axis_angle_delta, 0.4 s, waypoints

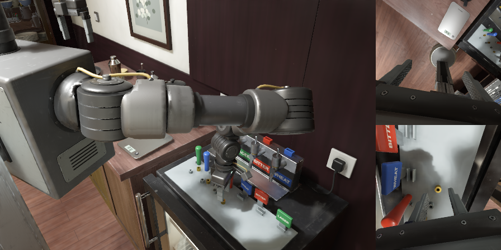R 402 -361 59, 0 0 -100, -100 0 0, 42. L 383 186 559, 0 0 -100, 0 -100 0, 110. Base. Camera -228 -616 766, 72 45 -53, 50 -86 -4

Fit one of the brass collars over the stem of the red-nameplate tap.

right position: 0.1 0.1 -2.0; gripper: 3.0
left position: 0.0 0.0 0.0
